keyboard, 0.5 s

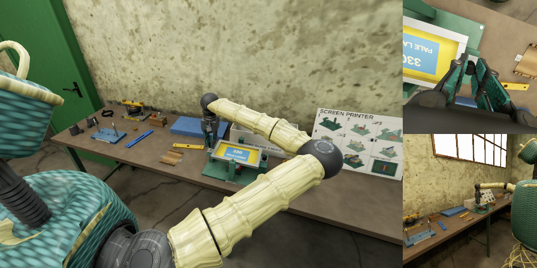R 23 602 778, 0 100 0, -93 0 38, 18. Base. Camera 762, -2 57 82, 100 4 0

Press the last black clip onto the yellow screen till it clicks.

> f21 w1 x18
